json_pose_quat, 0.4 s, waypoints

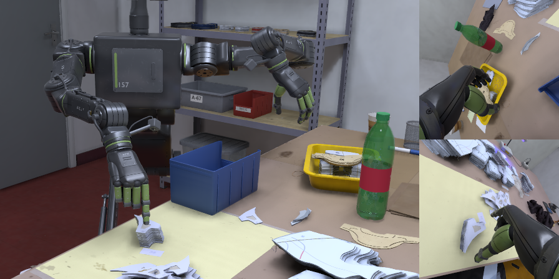R 679 43 78, -3 0 -100, 89 45 -2, 72, tips 15 -12 123, 15 106 124, 7 44 75, -10 40 66, -21 39 61. L 347 457 225, -32 6 -94, -63 -76 17, 58, tips 15 -10 124, 21 -83 125, 4 -83 126, -13 -84 121, -28 -86 109. Camera 1736 142 558, -96 6 -28, 5 100 2
{"right": {"position": [0.679, 0.043, 0.078], "rotation": [0.011, -0.524, -0.852, 0.006], "gripper": 0.072, "thumb": [0.015, -0.012, 0.123], "index": [0.015, 0.106, 0.124], "middle": [0.007, 0.044, 0.075], "ring": [-0.010, 0.040, 0.066], "little": [-0.021, 0.039, 0.061]}, "left": {"position": [0.347, 0.457, 0.225], "rotation": [0.029, 0.923, -0.348, -0.165], "gripper": 0.058, "thumb": [0.015, -0.010, 0.124], "index": [0.021, -0.083, 0.125], "middle": [0.004, -0.083, 0.126], "ring": [-0.013, -0.084, 0.121], "little": [-0.028, -0.086, 0.109]}}

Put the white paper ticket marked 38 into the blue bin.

{"right": {"position": [0.678, 0.038, 0.034], "rotation": [0.033, -0.518, -0.855, -0.008], "gripper": 0.071, "middle": [0.006, 0.044, 0.076], "ring": [-0.010, 0.040, 0.067], "little": [-0.021, 0.038, 0.060]}, "left": {"position": [0.347, 0.456, 0.225], "rotation": [0.031, 0.923, -0.348, -0.160], "index": [0.021, -0.084, 0.125]}}
